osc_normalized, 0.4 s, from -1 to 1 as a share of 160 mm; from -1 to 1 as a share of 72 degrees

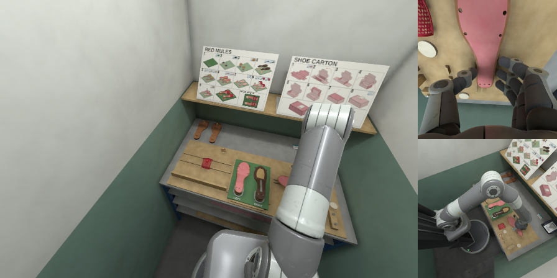R 545 -331 857, -2 -17 -99, 99 -11 0, 42, tips 0 -34 176, 30 32 178, 0 31 178, -30 31 178. Base. Camera 19 169 1710, 67 10 -73, 15 -99 0

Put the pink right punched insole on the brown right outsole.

[0.000, 0.004, -0.042, 0.000, 0.000, 0.000, 0.45, 0.000, 0.000, 0.000, 0.000, 0.000, 0.000, 0.000, 0.000, 0.000, 0.000, 0.000, 0.000, 0.000, 0.000, 0.000]
